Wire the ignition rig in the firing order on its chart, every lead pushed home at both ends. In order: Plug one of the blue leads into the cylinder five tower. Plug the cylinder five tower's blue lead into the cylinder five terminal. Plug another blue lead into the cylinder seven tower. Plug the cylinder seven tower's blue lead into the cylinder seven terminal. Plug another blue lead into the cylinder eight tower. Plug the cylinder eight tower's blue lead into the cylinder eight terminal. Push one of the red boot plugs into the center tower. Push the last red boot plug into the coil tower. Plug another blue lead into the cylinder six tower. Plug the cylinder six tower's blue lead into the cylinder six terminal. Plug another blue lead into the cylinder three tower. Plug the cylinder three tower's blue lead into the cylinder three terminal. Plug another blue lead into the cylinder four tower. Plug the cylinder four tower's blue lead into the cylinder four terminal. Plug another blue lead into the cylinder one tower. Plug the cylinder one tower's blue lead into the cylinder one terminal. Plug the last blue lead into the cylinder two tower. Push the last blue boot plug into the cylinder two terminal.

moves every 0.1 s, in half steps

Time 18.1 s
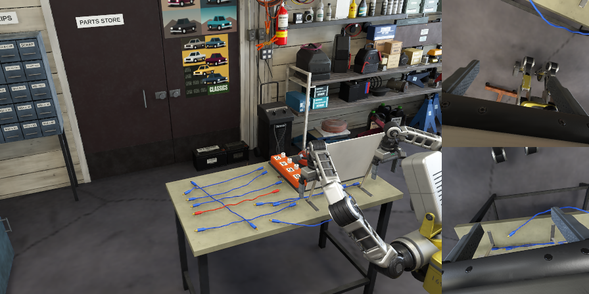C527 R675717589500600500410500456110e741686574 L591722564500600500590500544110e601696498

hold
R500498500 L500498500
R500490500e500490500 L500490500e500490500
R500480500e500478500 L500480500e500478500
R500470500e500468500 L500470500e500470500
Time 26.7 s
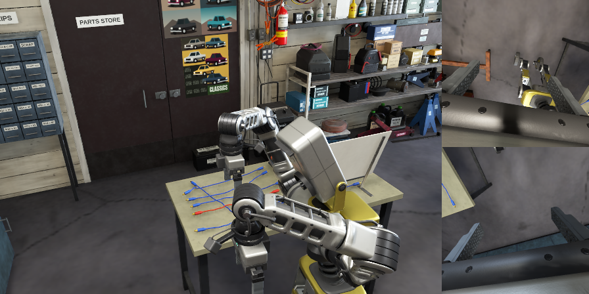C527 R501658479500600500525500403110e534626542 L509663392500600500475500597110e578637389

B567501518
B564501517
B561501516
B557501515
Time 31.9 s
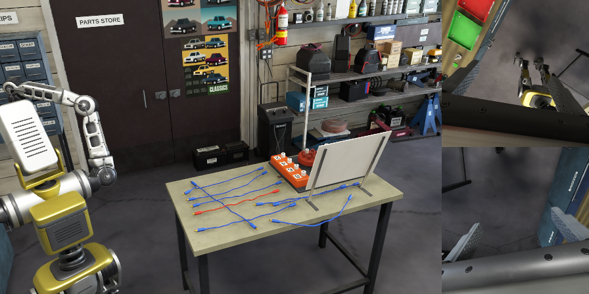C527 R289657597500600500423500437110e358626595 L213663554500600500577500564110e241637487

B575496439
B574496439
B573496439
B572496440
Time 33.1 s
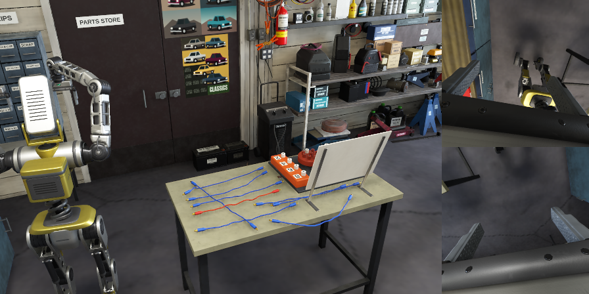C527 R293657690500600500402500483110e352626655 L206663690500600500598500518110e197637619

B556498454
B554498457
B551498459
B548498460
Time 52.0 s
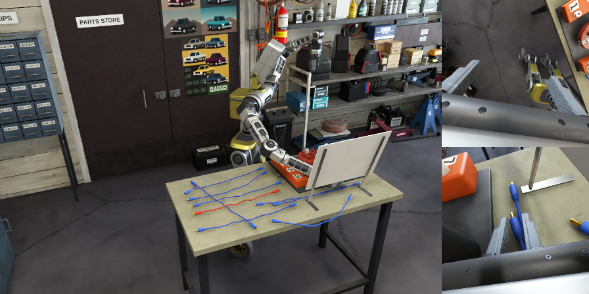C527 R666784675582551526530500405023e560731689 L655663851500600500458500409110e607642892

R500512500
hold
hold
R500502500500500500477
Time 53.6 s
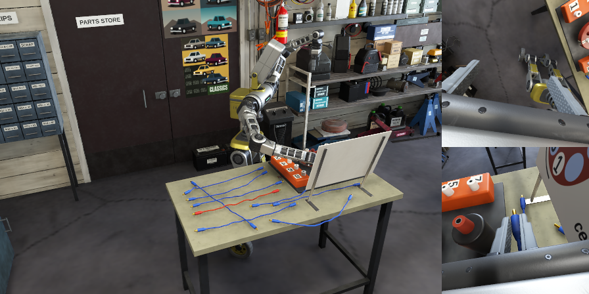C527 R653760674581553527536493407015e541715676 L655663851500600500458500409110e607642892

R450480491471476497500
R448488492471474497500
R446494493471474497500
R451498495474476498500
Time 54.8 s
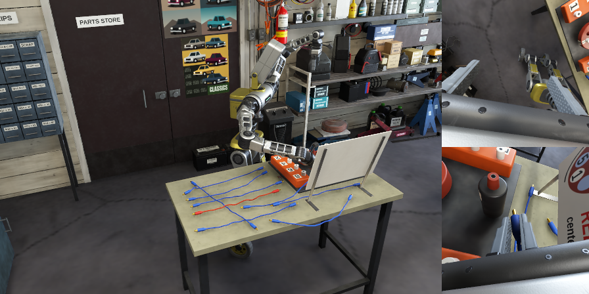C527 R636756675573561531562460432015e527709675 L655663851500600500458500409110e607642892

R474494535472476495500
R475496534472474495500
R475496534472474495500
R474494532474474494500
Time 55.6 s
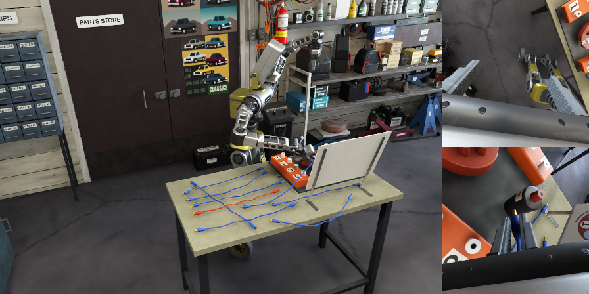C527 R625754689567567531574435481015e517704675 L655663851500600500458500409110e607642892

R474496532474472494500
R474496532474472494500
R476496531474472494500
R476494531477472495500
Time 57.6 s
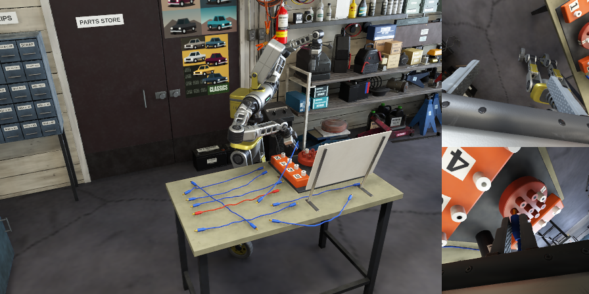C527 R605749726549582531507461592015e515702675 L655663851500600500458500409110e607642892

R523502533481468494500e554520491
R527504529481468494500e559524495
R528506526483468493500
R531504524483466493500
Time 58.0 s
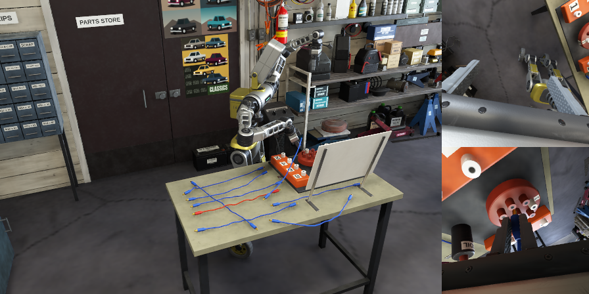C527 R611750733545584531483474595015e527706674 L655663851500600500458500409110e607642892

R533504523481466494500
R533504523481466494500
R532504521483468493500
R535504522485466493500
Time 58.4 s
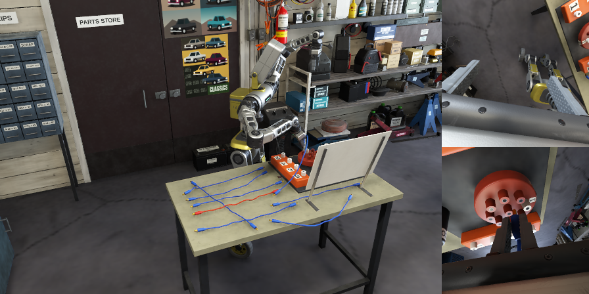C527 R617751737541586530461487591015e540709675 L655663851500600500458500409110e607642892

R539506526485468494500
R554510536489478497500
R566512546494488497500
R560514543
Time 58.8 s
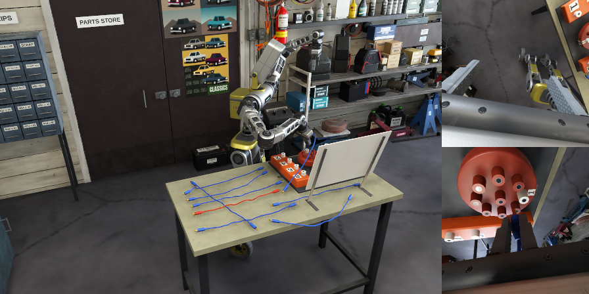C527 R629753745538588530442497582015e556713680 L655663851500600500458500409110e607642892

R546516534e552508524
R527518520
R511520508
R504514503
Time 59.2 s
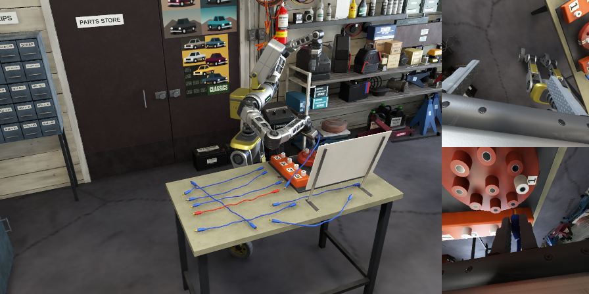C527 R636757750538587530442497582015e563715683 L655663851500600500458500409110e607642892

R500506500
hold
hold
R500500500
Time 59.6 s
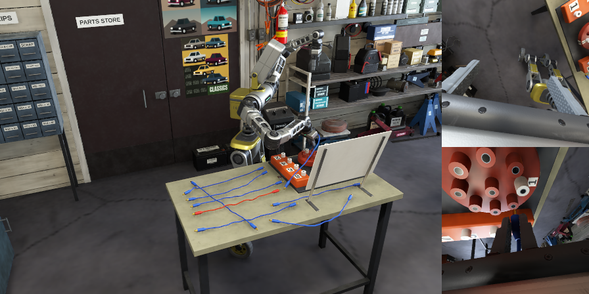C527 R636758750538587530442497582015e563715683 L655663851500600500458500409110e607642892

hold
hold
hold
hold
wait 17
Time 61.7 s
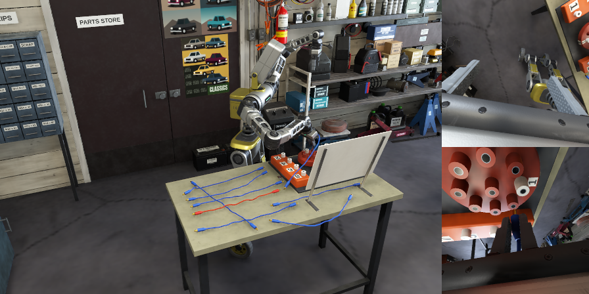C527 R636758750538587530442497582015e563715684 L655663851500600500458500409110e607642892

R500504500497500499500
R500510500496500497500
R500512500
R500514500
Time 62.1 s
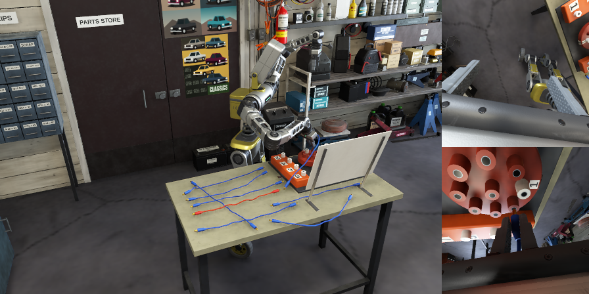C527 R636760750539587529442499582015e563716684 L655663851500600500458500409110e607642892

R499524498
R499534498498502501500
R499536498497502504500
R498532496497502506500
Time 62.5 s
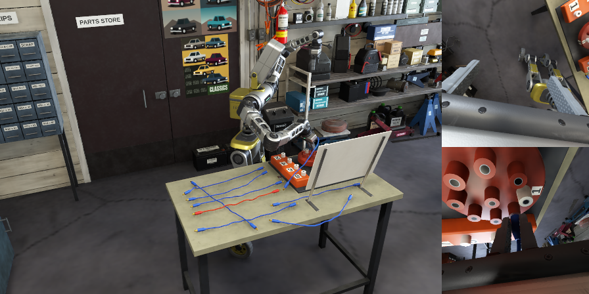C527 R636764750540587528443500582015e563718684 L654663851500600500458500409110e607642892

R498530496
R498522496
R499510498497500504500
R500498500498498501500
R500494500500498500500
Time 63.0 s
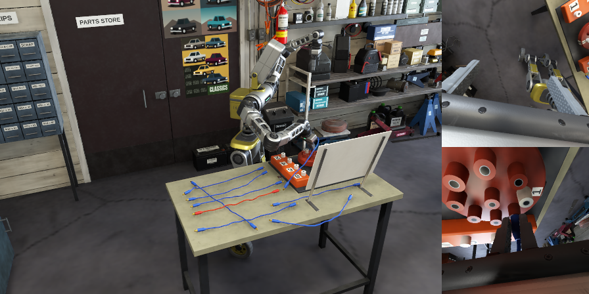C527 R636764750540587528443500582015e563718684 L655663851500600500458500409110e607642892

hold
hold
R500500500500500500500
R499506498498500501510
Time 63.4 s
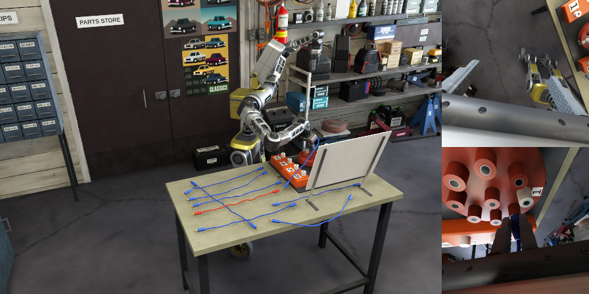C527 R636764750539587528442499582015e563718684 L655663851500600500458500409110e607642892

R499506498498500501506
hold
hold
R497498499
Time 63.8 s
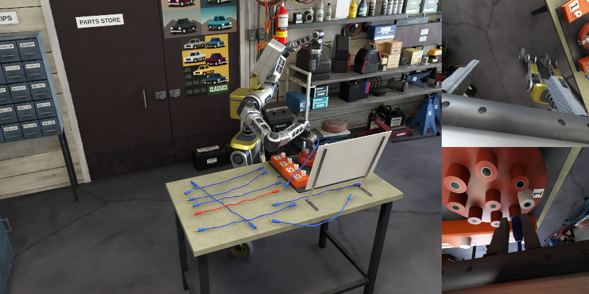C527 R636765750539588528442500582021e563718684 L655663851500600500458500409110e607642892

R493476495502500499500
R484452488
R469438476497500504500
R452436467493500508500
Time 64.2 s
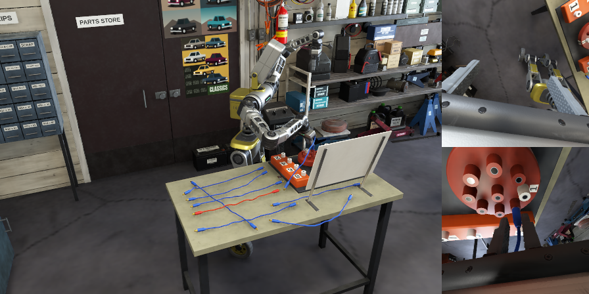C527 R631754746538588527443500582021e560714682 L655663851500600500458500409110e607642892

R437446455491500512500
R422460445489500517500e446456472
R414476438486500519500e438460475
R410490435486498519500e429470479
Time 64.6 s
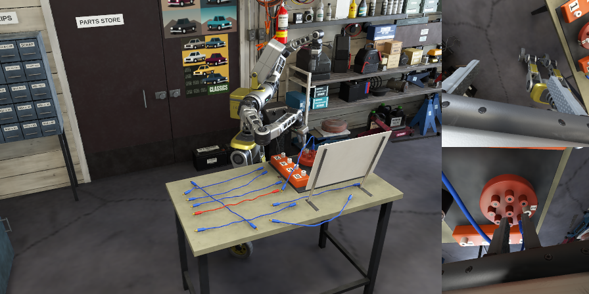C527 R614746735527594519443501582021e549705676 L655663851500600500458500409110e607641892

R410498431486498521500e422476483
R413500424486500521500
R421500418486500521500
R429502411486500521500
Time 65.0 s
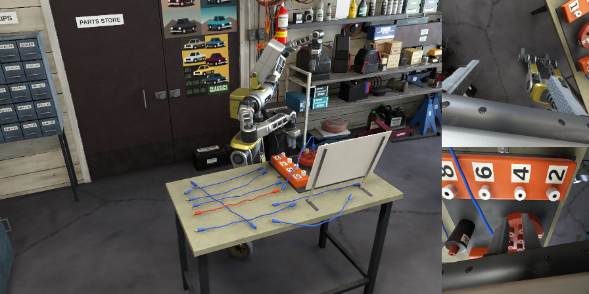C527 R596746718513599509442500582021e531700673 L655663851500600500458500409110e607642892

R439504406486500521500
R446506402486500519500
R451510399486500519500
R456518399484500520525
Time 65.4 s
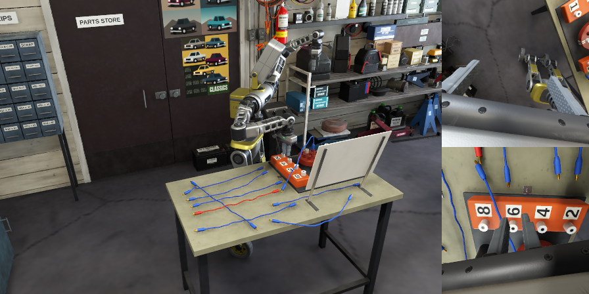C527 R584748697499600499442500582021e518698674 L655663851500600500458500409110e607642893

R461530400485498522500
R469538401486498519500
R478554410486500519500
R488566424486500519500
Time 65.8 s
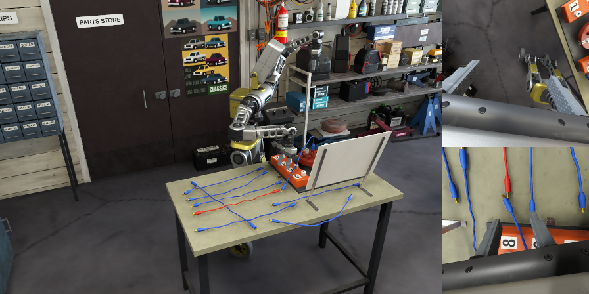C527 R578756679486598490442499581046e515698675 L655663851500600500458500409110e607642893

R507574455486500517500
R522572486489500513500e556526494
R526560506491500509500e553524496
R523544513494500506500e540518498
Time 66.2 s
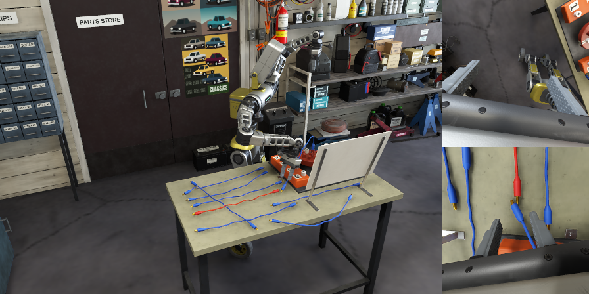C527 R582771674474595482442499581046e525704674 L655663851500600500458500409110e607642892

R512524509
hold
R501500502
hold
R500502500500498500479
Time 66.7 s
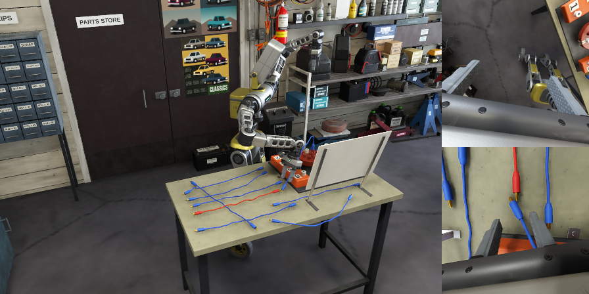C527 R583773674474595482442500581046e528705674 L655663851500600500458500409110e607642892

R492514493496486502500
R482524487493474504500
R482530487492470507500
R486530492492470507500
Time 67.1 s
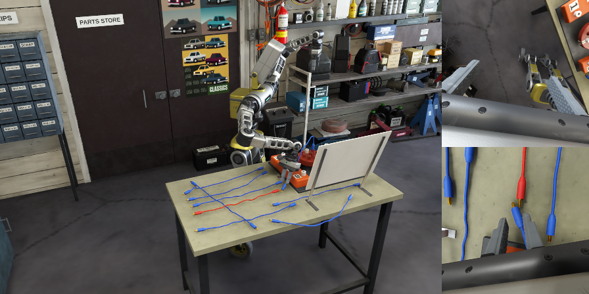C527 R580778672475593474430501571025e526706674 L655663851500600500458500409110e607642892

R493532495495474507500
R495532496496480505500
R498528496497488504500
R500522500
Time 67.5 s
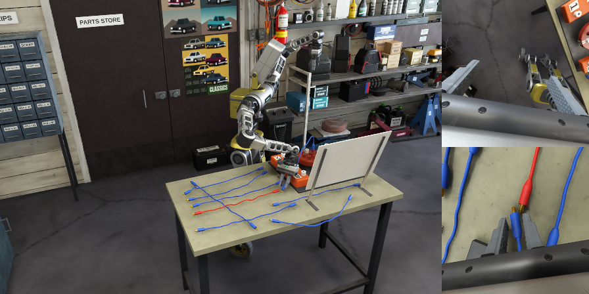C527 R579784671475591467420500560025e527708674 L655663851500600500458500409110e607642892

R500512500
hold
R500500500
R500500500500500500475
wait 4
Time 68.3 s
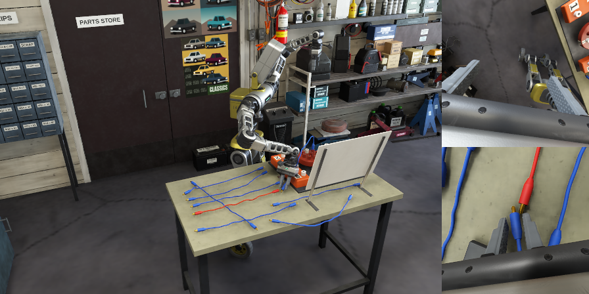C527 R579786671475591467420500559025e527708674 L655663851500600500458500409110e607642892

hold
hold
hold
R501496502
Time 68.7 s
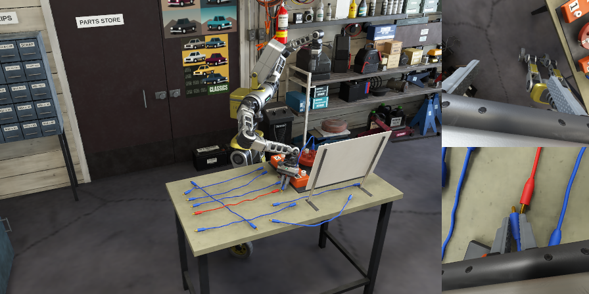C527 R579786671475591467420500559014e527708674 L655663851500600500458500409110e607642892

R504474503501500497500
R509448504503500496500
R516424509509502491500
R523410513516502487500
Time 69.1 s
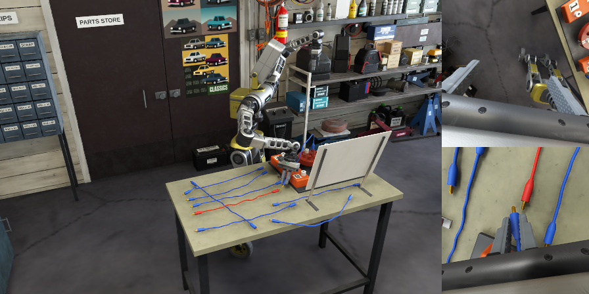C527 R581776673479593470420501560014e525705674 L655663851500600500458500409110e607642892

R536404519516502484500
R540412524516502484500
R527446517511502492500
R510482506
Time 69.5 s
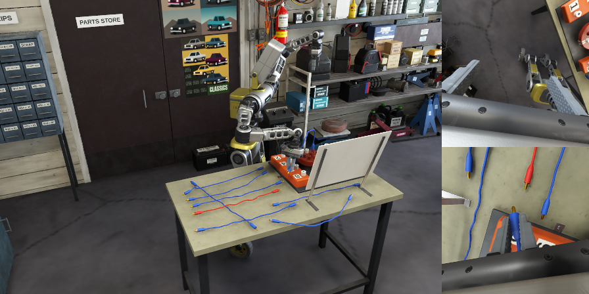C527 R588759677488597481421502561014e524701674 L655663851500600500458500409110e607642892

hold
hold
hold
hold
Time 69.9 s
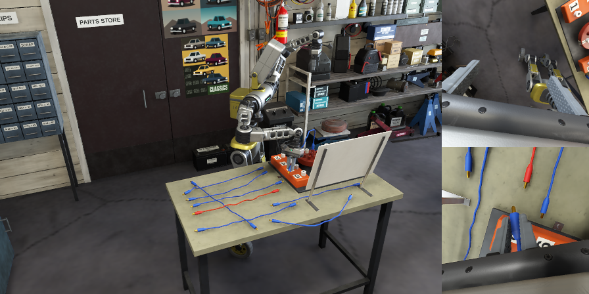C527 R588758677488597481421502561015e524701674 L655663851500600500458500409110e607642892

hold
R519488510504500495500
R542472523509502491500
R561460533512502489500e539492497
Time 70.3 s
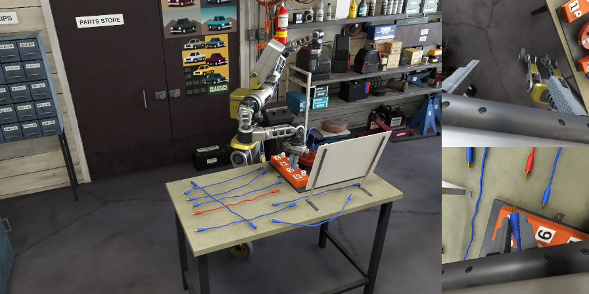C527 R592756679491598484421503562015e527701673 L655663851500600500458500409110e607642892

R572454540515502485500
R581452544518504483500
R587458546520504482500
R593466545520502482500
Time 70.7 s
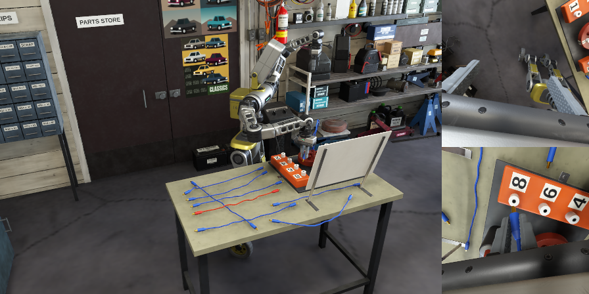C527 R612745689504600499423504564015e538700674 L655663851500600500458500409110e607642892

R596476546520502482500
R599486544518504483500
R599496544518504483500
R599502544520502482500
